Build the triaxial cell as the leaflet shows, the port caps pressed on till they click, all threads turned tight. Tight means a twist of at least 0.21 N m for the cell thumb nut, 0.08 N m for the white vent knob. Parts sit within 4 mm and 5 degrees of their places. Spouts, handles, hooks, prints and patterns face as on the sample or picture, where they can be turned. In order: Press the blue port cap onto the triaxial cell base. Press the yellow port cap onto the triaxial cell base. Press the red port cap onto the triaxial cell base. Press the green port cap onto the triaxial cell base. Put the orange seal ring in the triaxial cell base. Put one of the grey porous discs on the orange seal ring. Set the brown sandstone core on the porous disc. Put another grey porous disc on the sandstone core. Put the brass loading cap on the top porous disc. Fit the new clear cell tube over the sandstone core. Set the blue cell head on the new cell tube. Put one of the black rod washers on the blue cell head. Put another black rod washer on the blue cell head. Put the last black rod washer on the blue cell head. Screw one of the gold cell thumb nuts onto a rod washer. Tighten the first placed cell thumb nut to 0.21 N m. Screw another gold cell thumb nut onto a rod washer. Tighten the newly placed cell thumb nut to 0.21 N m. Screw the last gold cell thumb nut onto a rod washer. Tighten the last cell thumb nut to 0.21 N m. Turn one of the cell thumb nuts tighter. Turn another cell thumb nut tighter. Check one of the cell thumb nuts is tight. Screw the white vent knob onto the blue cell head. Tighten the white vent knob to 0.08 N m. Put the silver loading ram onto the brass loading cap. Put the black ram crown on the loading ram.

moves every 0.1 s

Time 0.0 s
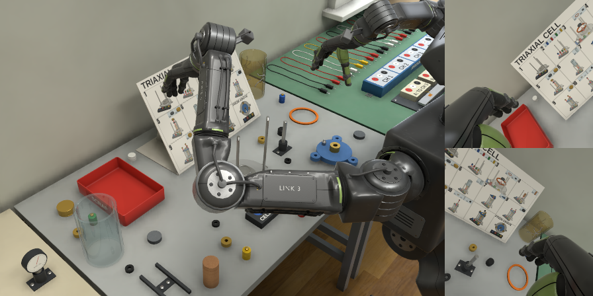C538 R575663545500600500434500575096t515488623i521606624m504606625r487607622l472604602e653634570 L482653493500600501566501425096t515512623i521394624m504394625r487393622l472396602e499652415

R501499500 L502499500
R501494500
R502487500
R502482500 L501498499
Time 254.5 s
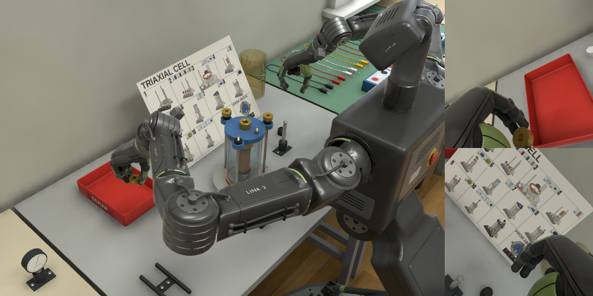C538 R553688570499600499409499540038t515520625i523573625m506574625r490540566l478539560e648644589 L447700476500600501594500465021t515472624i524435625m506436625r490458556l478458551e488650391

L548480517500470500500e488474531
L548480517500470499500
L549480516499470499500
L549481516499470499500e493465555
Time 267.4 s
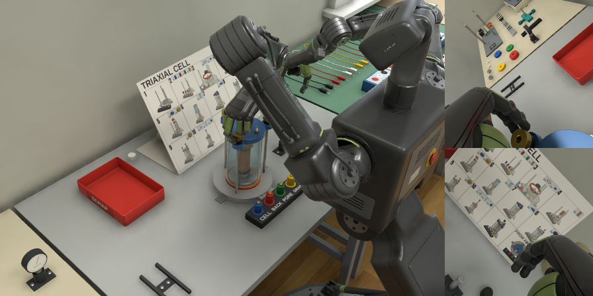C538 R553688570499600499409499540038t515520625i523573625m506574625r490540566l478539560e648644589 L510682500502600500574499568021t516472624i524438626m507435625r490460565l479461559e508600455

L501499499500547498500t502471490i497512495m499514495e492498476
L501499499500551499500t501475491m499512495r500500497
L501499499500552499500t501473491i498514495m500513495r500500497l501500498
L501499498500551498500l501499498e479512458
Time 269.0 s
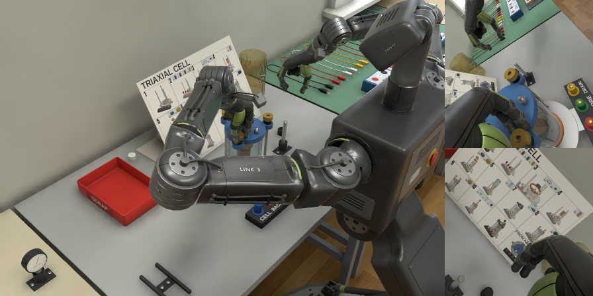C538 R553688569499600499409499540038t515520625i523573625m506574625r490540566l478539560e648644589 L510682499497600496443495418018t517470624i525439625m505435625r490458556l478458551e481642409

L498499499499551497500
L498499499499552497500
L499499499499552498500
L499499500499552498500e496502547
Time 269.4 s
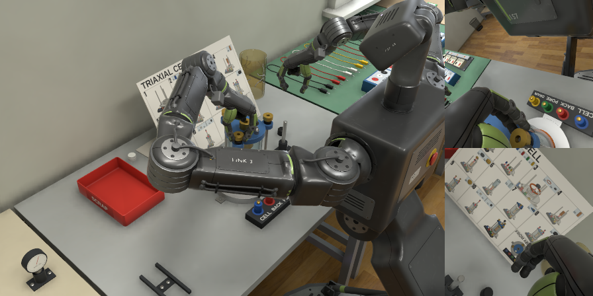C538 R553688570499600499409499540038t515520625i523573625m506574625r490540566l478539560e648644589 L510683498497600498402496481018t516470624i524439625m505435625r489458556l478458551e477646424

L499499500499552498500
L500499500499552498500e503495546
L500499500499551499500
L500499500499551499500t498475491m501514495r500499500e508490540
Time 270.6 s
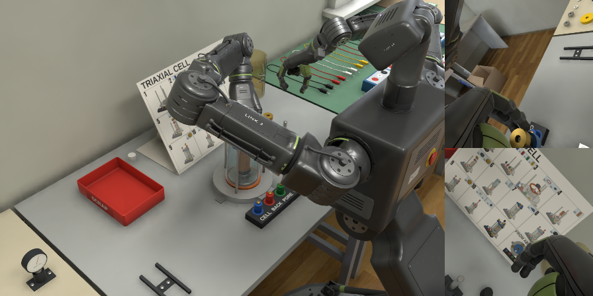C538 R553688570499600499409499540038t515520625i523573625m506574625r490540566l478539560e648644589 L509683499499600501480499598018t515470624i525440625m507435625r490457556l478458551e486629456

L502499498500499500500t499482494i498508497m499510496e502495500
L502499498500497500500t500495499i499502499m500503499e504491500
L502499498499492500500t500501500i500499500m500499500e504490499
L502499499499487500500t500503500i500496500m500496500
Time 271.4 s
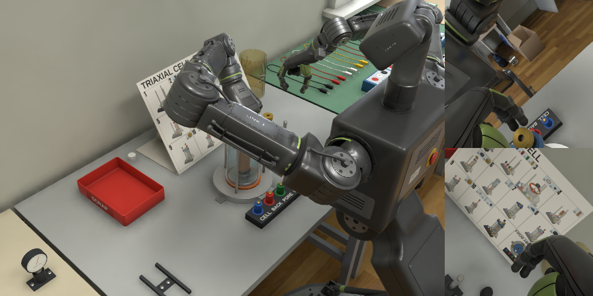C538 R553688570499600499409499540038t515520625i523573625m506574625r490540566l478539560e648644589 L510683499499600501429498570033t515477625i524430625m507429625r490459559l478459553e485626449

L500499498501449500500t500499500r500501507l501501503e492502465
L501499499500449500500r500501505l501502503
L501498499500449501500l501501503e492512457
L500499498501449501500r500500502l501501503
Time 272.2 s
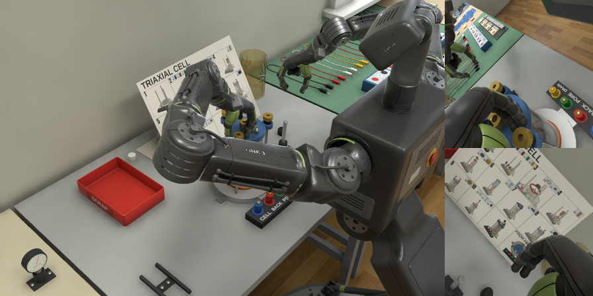C538 R553688569499600499409499540038t515520625i523573625m506574625r490540566l478539560e648644589 L510682499498600500429498430032t515476625i524430625m506430625r490460566l479461560e484629413

L501499500501452500500
L501499500501456500500e515483479
L501498500500459501500
L501498500500462501500
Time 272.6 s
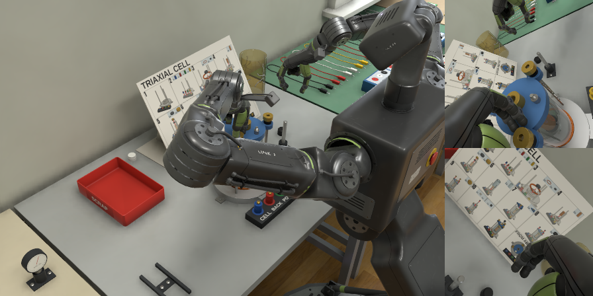C538 R553688569499600499409499540038t515520625i523573625m506574625r490540566l478539560e648644589 L510682499498600499485499401032t515476625i524430625m506430625r490460566l478461560e490623404

L501499500501464501500e514478501
L501499500501463501500e506486507
L500498500501462500500e499493515
L500498500501461500500e495494524
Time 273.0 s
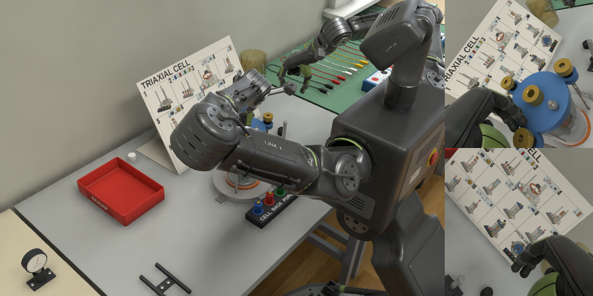C538 R553688570499600499409499540038t515520625i523573625m506574625r490540566l478539560e648644589 L510682499499600499540499408032t515476625i524430625m506430625r490460566l478461560e493617407

L500499500501456500500e497488536
L500499501501451501500
L501499501501449501500
L501498501501448501500e526466555
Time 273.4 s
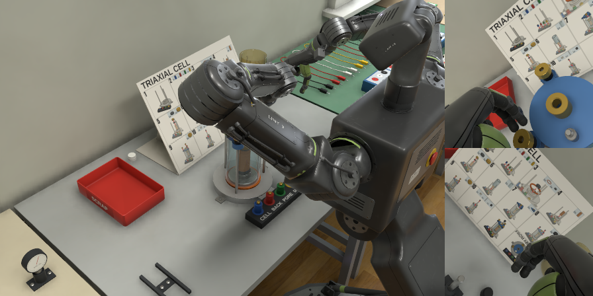C538 R553688570499600499409499540038t515520625i523573625m506574625r490540566l478539560e648644589 L510682499500600499591500458032t515476625i524430625m506430625r490460566l478461560e496607425

L501499500500448500500
L501499499500448500500
L500500498500449501500e522489543
L499500498500449501500
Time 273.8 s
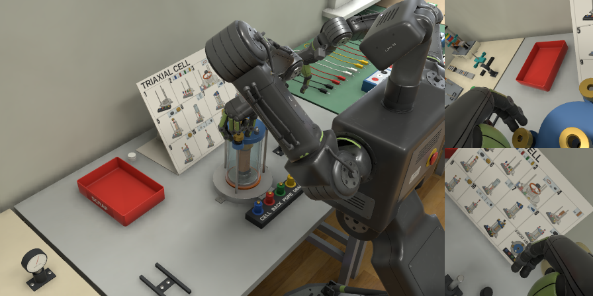C538 R553688570499600499409499540038t515520625i523573625m506574625r490540566l478539560e648644589 L510682500501600499594500535032t515476625i524430625m506430625r490460566l478461560e506599446

L500500499500449501500
L500500499500450501500
L500500498500457501500
L500499498501467500500
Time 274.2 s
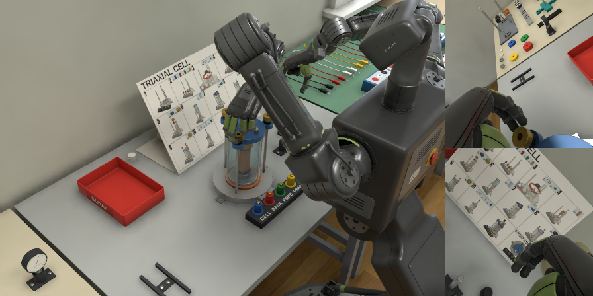C538 R553688570499600499409499540038t515520625i523573625m506574625r490540566l478539560e648644589 L510682500501600500550500587032t515476625i524430625m506430625r490460566l478461560e510600458

L500499498501482500500
L500499498500494500500
Le503498502
hold
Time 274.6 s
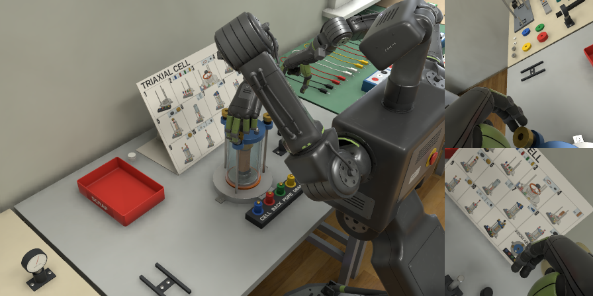C538 R553688570499600499409499540038t515520625i523573625m506574625r490540566l478539560e648644589 L510682500501600500540500592032t515476625i524430625m506430625r490460566l478461560e510600459

hold
L498500498500502500500t500494500i500504500m500505500
L497500497500503500500
L498499497500507500500t500494500i500505500m500505500
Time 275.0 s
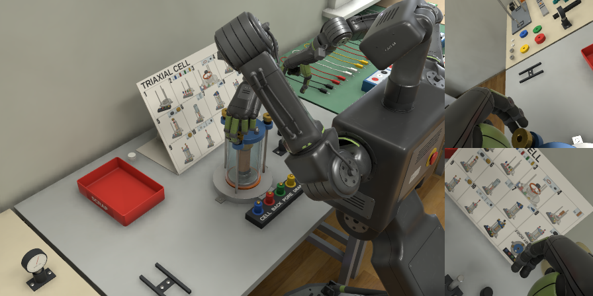C538 R553688570499600499409499540038t515520625i523573625m506574625r490540566l478539560e648644589 L510682500501600500543500590025t515473625i524433625m506434626r490460566l478461560e510600459

L499499498501513499500t500499499i500505500m500499500
L500499499500521499500t500499499i500505500m500499500
L500499499500530499500i500505500
L501499499500540499500i500501500m500501500
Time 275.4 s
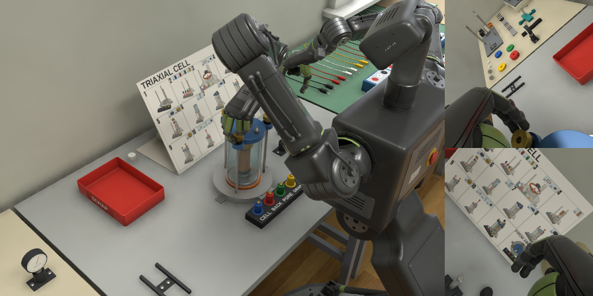C538 R553688570499600499409499540038t515520625i523573625m506574625r490540566l478539560e648644589 L509682500502600499574499568023t515474625i524438626m506433626r490460566l478461560e509599456

L501499498500547498500t500490498i499503499m500505498r500500499l500500499e492498475
L501499498500550498500t501481494i498507497m499509496r500500497l501500497
L501499498500551498500t502473490i498512495m499512495
L501499498500551498500t501474491r500500497l501499497
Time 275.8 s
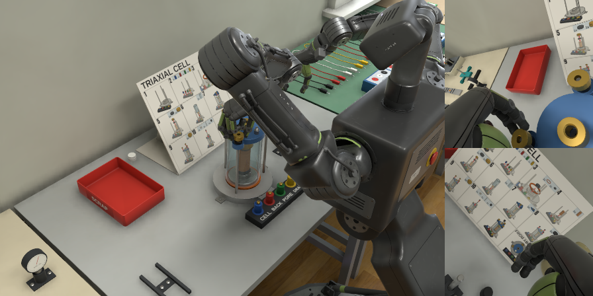C538 R553688570499600499409499540038t515520625i523573625m506574625r490540566l478539560e648644589 L510682500503600497600497498019t518471624i524438625m506435624r490460563l479461557e503600442

L500499498500551498500t499476491i498512496r500500497l501499497e477518452
L500499497500551498500
L500499497500551498500r500500497l500500498
L500499497500549498500r500499497l500500498e479539450
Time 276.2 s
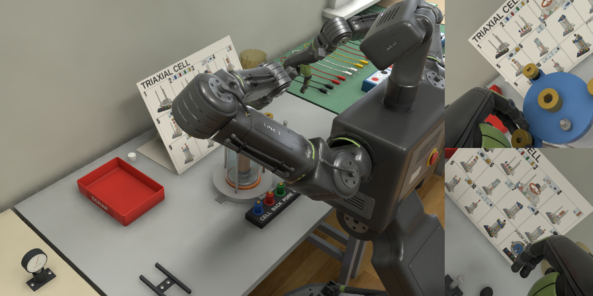C538 R553688570499600499409499540038t515520625i523573625m506574625r490540566l478539560e648644589 L511682500501600495570496428019t518470624i524438625m505436625r490460560l479460554e493611421

L499499497500547498500
L499499497500545498500t498476492r500499497l500499498
L499499498500543497500
L499499498500543497500e488538488
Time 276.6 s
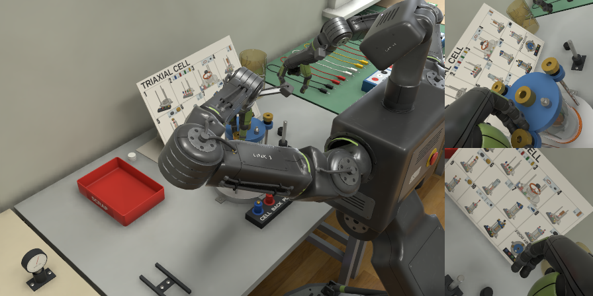C538 R553688570499600499409499540038t515520625i523573625m506574625r490540566l478539560e648644589 L511682499500600496509496401019t517470624i524438625m505435625r490459557l478459552e487627407

L498499498500544497500t497476491r500499499l500499499e485542498
L498499498499545497500e484540508
L498499498499546498500
L498499499499548497500
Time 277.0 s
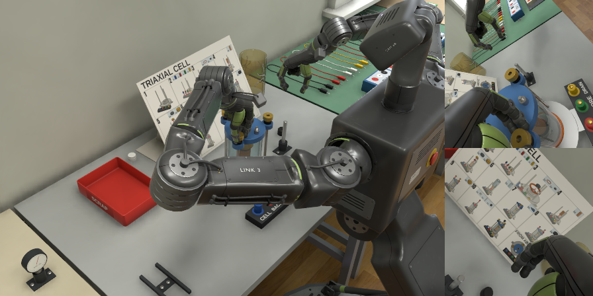C538 R553688570499600499409499540038t515520625i523573625m506574625r490540566l478539560e648644589 L510682499498600496444495417019t516470624i524438625m505435625r490458556l478459551e481642409

L498499499499550497500
L498499499499551497500e491506537
L498499500499551497500
L498499500499551498500e496501547
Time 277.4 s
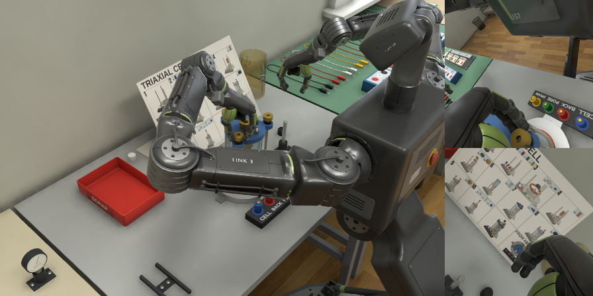C538 R553688569499600499409499540038t515520625i523573625m506574625r490540566l478539560e648644589 L510682498498600498402497479019t516470624i524438625m505434625r490458556l478459551e477645424

L499499500499552498500e499498546
L499499500499552498500t498478492r499499499e502497545
L500499501499551498500
L500499501499551499500e508492541
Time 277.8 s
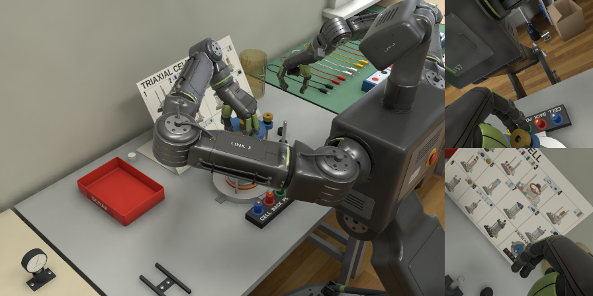C538 R553688570499600499409499540038t515520625i523573625m506574625r490540566l478539560e648644589 L509683498498600500415499553019t515470624i524439625m505434625r490457556l478459551e477645442

L501499501499552499500e513474534
L501499500499551499500e517463528
L502499500498543499500e518464522
L502499499498533499500e516470514
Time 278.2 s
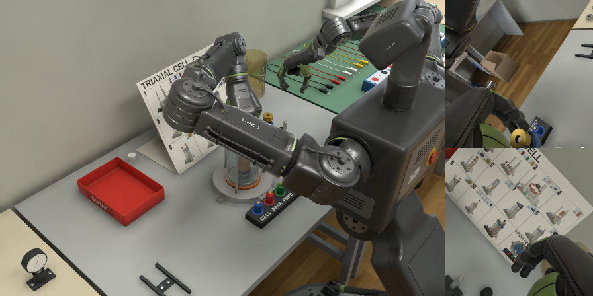C538 R553688570499600499409499540038t515520625i523573625m506574625r490540566l478539560e648644589 L509683499499600501469499595019t515470624i524439625m505434625r489457556l478458551e484632454

L502499499499519499500
hold
L502499498
hold
Lt499482494i499508497m500509497
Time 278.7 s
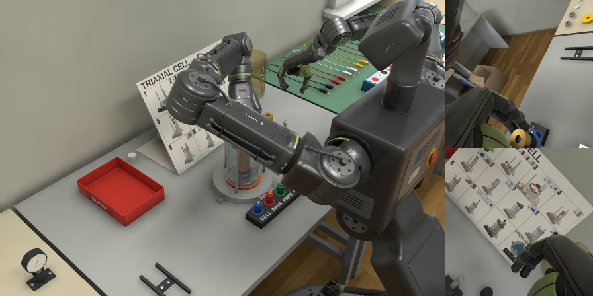C538 R553688570499600499409499540038t515520625i523573625m506574625r490540566l478539560e648644589 L509683499500600501479499598019t515470624i523439625m505434625r489457556l478458551e486628456

Lt500494498i500503499m500503499e503495501
L502499498499497500500t500501500i500499500m500499500e504491500
L502499498499493500500t500503500i500497500m500497500e504490499
L502499499500487500500t499504500i500495500m500495500
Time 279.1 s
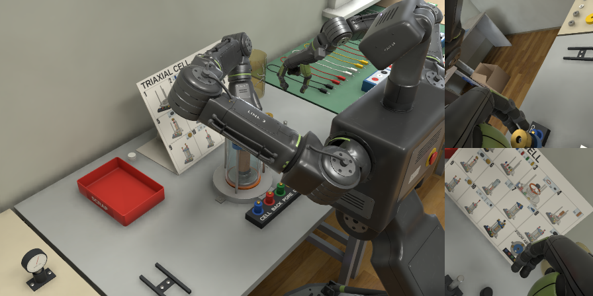C538 R553688570499600499409499540038t515520625i523573625m506574625r490540566l478539560e648644589 L509683499500600500475500597023t515473624i524437625m505433625r489457556l478458551e487625455

L502499499500478500500e499498492
L501500498501469500500m500499500
L500500498501460500500t500501500i499497500r500501502l500501501
L500499499501453500500m501501500r500502506l501502505
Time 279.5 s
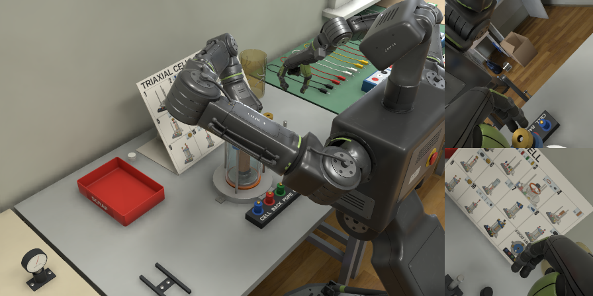C538 R553688570499600499409499540038t515520625i523573625m506574625r490540566l478539560e648644589 L510683499499600501435499576029t515476624i524433625m505430625r490457556l478459551e485626449

L501499499501450500500i500497500r500501505l500501504e492502466
L501499499501449500500r500501503l500501503e492506460
L501499498501449501500r500500502l500500502e491514456
L501499498500449501500
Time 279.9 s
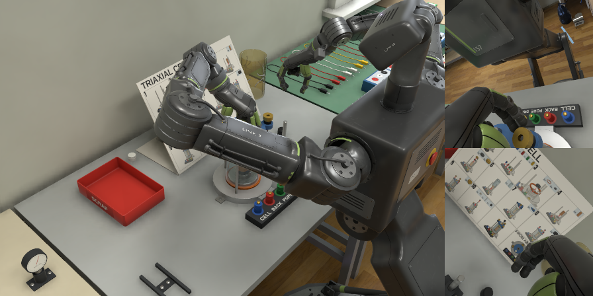C538 R553688570499600499409499540038t515520625i523573625m506574625r490540566l478539560e648644589 L510683499499600501400499510031t515476624i524430625m506430625r490459561l478460556e482629432

L500499499501449501500r500500502l501500502e502502454
L500499499501449501500r500500502e505503454
L501499499501449501500r500500502l501500502
L501499500501449501500r500500502
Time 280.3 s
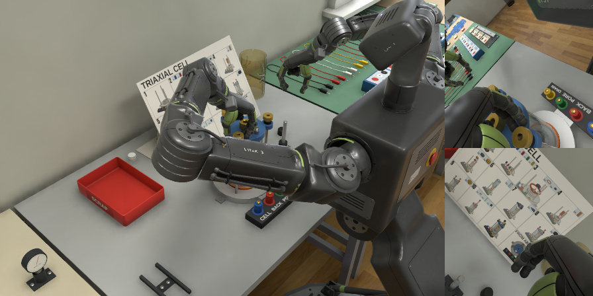C538 R553688570499600499409499540038t515520625i523573625m506574625r490540566l478539560e648644589 L509683499498600500422498437031t515476624i524430625m506430625r490459564l478461558e484630413

L501498500501452500500e514489471
L501498500501455500500r500500501l500500501
L501498500501459501500r500501501e518476488
L502499500500462501500
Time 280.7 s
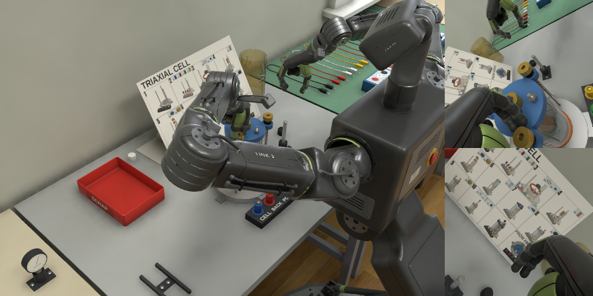C538 R553688569499600499409499540038t515520625i523573625m506574625r490540566l478539560e648644589 L510682499498600500478500402031t515476624i524430625m506430625r490459565l478461559e490623403

L502499500500464501500e514476502
L501498500501464500500e506486507
L500498500501462500500e499493514
L499499500501461501500e494495524
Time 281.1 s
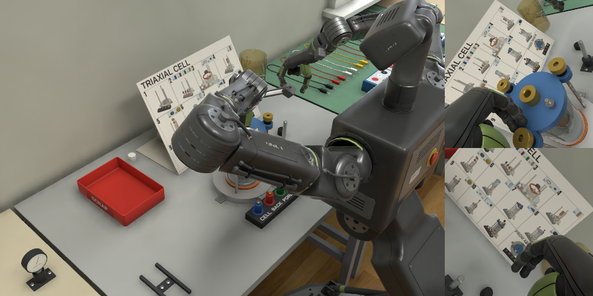C538 R553688570499600499409499540038t515520625i523573625m506574625r490540566l478539560e648644589 L510682499499600499532499405031t515476624i524430625m506430625r490460566l478461559e494616406

L500499501501456501500e496488536
L501498501501451500500
L501499501501449500500
L501499500501448501500e526465556
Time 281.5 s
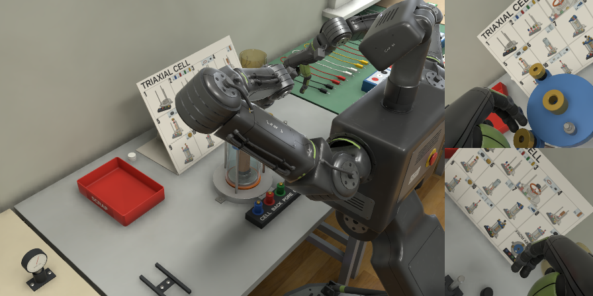C538 R553688570499600499409499540038t515520625i523573625m506574625r490540566l478539560e648644589 L510682499500600499586499449031t515476624i524430625m506430625r490460566l478461559e496607425

L501499500500448501500
L500499500500449501500
L500500499500449501500e522490543
L500500498500449501500
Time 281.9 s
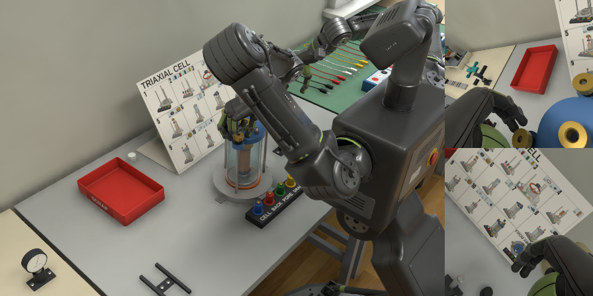C538 R553688570499600499409499540038t515520625i523573625m506574625r490540566l478539560e648644589 L510682500500600499597500524031t515476624i524430625m506430625r490460566l478461559e506598447

L500499498501449501500
L500500498501450500500
L499500498500458500500e505503519
L499500499500467500500
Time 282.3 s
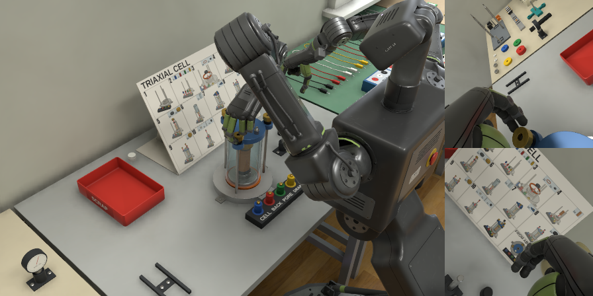C538 R553688570499600499409499541038t515520625i523573625m506574625r490540566l478539560e648644589 L510682500501600499556500583031t515476624i524430625m506430625r490460566l478461559e510599458

L500500498500481500500
hold
hold
hold
